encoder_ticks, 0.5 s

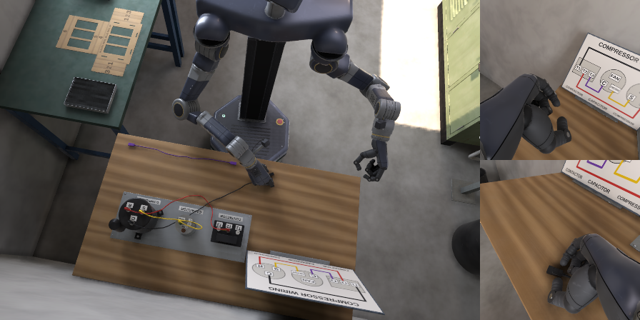R joints 26 39 -72 90 46 -57 29, 462 74 0, -23 41 -88, 88 48 0, 12, tips 18 28 106, 18 66 108, 6 44 74, -10 40 66, -21 39 59. L joints 84 60 -53 112 64 -73 68, 502 362 264, 51 -57 -64, -75 -67 1, 9, tips 17 -29 107, 18 -64 107, 7 -43 74, -10 -40 66, -21 -39 59. Torso joints 540. Base. Camera 869 -81 1360, -32 2 -95, -9 99 5
2348,2487,1227,3076,2575,1399,2376,12,18,28,106,18,66,108,6,44,74,-10,40,66,-21,39,59,3005,2734,1444,3319,2775,1217,2819,9,17,-29,107,18,-64,107,7,-43,74,-10,-40,66,-21,-39,59,540,0,0,2048

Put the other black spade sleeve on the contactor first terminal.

2350,2481,1223,3072,2573,1405,2371,6,18,32,106,18,61,108,6,44,74,-10,40,66,-21,39,59,3004,2734,1443,3319,2775,1217,2819,9,17,-29,107,17,-64,107,7,-43,74,-10,-40,66,-21,-40,60,540,0,0,2048
